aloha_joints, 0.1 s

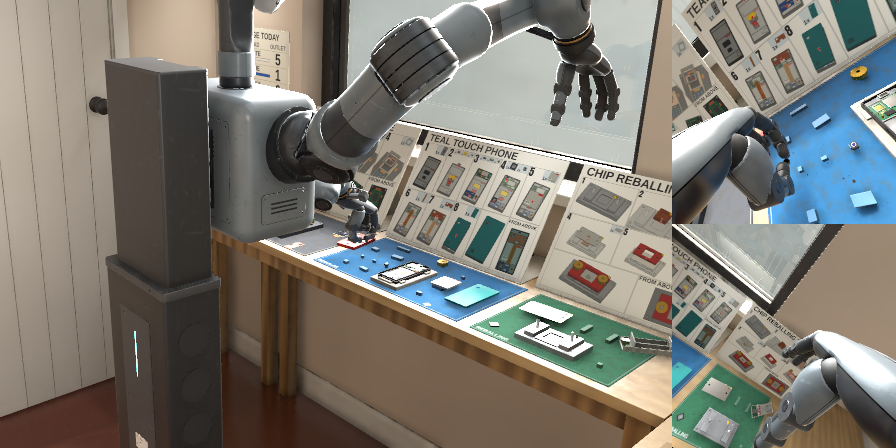R joints 51 133 -31 118 121 -61 18, 466 -421 437, 1 0 -100, 100 0 1, 96, tips 17 -13 122, 29 106 123, 6 107 125, -18 107 121. L joints 15 38 -48 124 1 -89 70, 489 119 42, 1 0 -100, -98 -19 -1, 0, tips 17 -35 107, 25 -55 109, 6 -44 68, -13 -41 61. Torso joints 644. Base. Camera -720 -1128 667, 63 70 -32, 75 -66 3
[0.261, 0.658, -0.834, 2.165, 0.020, -1.550, 1.219, 0.00, 0.017, -0.035, 0.107, 0.025, -0.055, 0.109, 0.006, -0.044, 0.068, -0.013, -0.041, 0.061, 0.888, 2.314, -0.545, 2.052, 2.111, -1.071, 0.311, 1.00, 0.017, -0.013, 0.122, 0.029, 0.106, 0.123, 0.006, 0.107, 0.125, -0.018, 0.107, 0.121, 0.644, 0.000, 0.000, 0.000]

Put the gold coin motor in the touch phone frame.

[0.268, 0.644, -0.843, 2.161, 0.018, -1.564, 1.222, 0.00, 0.018, -0.039, 0.106, 0.025, -0.052, 0.107, 0.006, -0.044, 0.068, -0.013, -0.041, 0.060, 0.888, 2.314, -0.545, 2.052, 2.111, -1.071, 0.311, 1.00, 0.017, -0.013, 0.122, 0.029, 0.106, 0.124, 0.006, 0.107, 0.125, -0.018, 0.107, 0.121, 0.644, 0.000, 0.000, 0.000]
